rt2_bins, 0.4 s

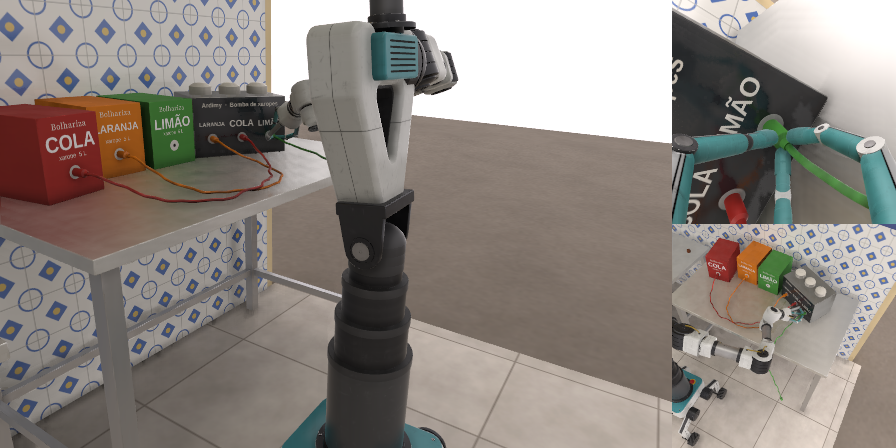R 668 -616 884, 72 -45 -53, -45 28 -85, 9, tips 0 -13 198, 10 4 199, -8 4 199. Base. Camera -330 768 1178, 45 -83 -33, -87 -49 4

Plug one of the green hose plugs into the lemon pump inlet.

0 128 128 128 128 128 128 255 128 128 128 128 128 128 128 128 128 128 128 128
